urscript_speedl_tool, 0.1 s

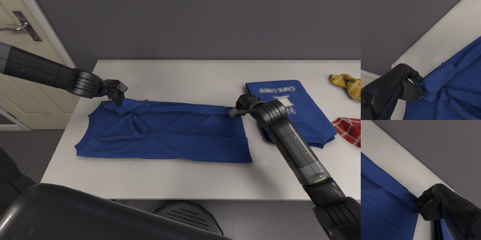R 254 570 439, 0 98 19, 1 -19 98, 0, tips 17 45 122, 22 57 126, 4 54 125, -12 50 122, -27 51 109. L -253 522 458, 0 100 0, -9 0 -100, 0, tips 16 -42 123, 21 -57 126, 4 -56 125, -12 -52 122, -27 -54 109. Base. Head 15 54. Camera 1425, 0 82 57, 100 0 0

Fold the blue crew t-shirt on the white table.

speedl(in_tool([0.000, 0.000, 0.000, 0.00, 0.00, 0.00]), a=5) # right
rq_move(255) # right
set_thumb([0.000, 0.000, 0.000]) # right
set_index([0.000, 0.000, 0.000]) # right
set_middle([0.000, 0.000, 0.000]) # right
set_ring([0.000, 0.000, 0.000]) # right
set_little([0.000, 0.000, 0.000]) # right
speedl(in_tool([0.000, 0.000, 0.000, 0.00, 0.00, 0.00]), a=5) # left
rq_move(255) # left
set_thumb([0.010, -0.009, -0.007]) # left
set_index([0.000, 0.000, 0.000]) # left
set_middle([0.000, 0.000, 0.000]) # left
set_ring([0.000, 0.000, 0.000]) # left
set_little([0.000, 0.000, 0.000]) # left
set_base([0.000, 0.000, 0.00])
set_head([0.00, 0.00])
